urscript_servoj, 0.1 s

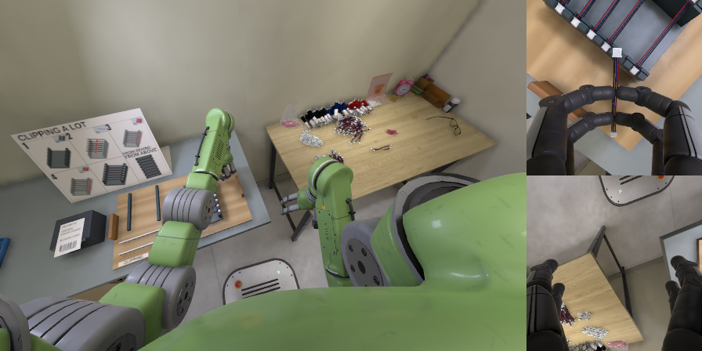R joints 5 -68 75 116 106 162 29, 284 -219 122, 10 -2 -99, 29 96 1, 126, tips 18 -79 144, 18 79 144, -18 79 144, -18 -78 144. L joints -21 21 56 20 113 147 4, 535 55 61, -20 21 -96, 72 70 0, 0, tips 18 8 130, 18 -7 130, -18 -8 130, -18 8 131. Torso joints 674. Base. Camera 99 -18 706, 51 -13 -85, -25 -97 0
servoj([0.0850, -1.1813, 1.3167, 2.0201, 1.8584, 2.8284, 0.5062]) # right
rq_move(0) # right
set_thumb([0.018, -0.079, 0.144]) # right
set_index([0.018, 0.079, 0.144]) # right
set_middle([-0.018, 0.079, 0.144]) # right
set_ring([-0.018, -0.078, 0.144]) # right
servoj([-0.3687, 0.3745, 0.9715, 0.3476, 1.9704, 2.5681, 0.0694]) # left
rq_move(255) # left
set_thumb([0.018, 0.008, 0.130]) # left
set_index([0.018, -0.007, 0.130]) # left
set_middle([-0.018, -0.008, 0.130]) # left
set_ring([-0.018, 0.008, 0.131]) # left
set_torso([0.674])
set_base([0.000, 0.000, 0.0000])

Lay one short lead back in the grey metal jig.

set_ring([-0.018, -0.079, 0.144]) # right
servoj([-0.3697, 0.3739, 0.9762, 0.3477, 1.9635, 2.5751, 0.0779]) # left
set_thumb([0.018, 0.004, 0.127]) # left
set_index([0.018, -0.003, 0.128]) # left
set_middle([-0.018, -0.003, 0.127]) # left
set_ring([-0.018, 0.002, 0.128]) # left
set_base([0.000, 0.000, -0.0003])
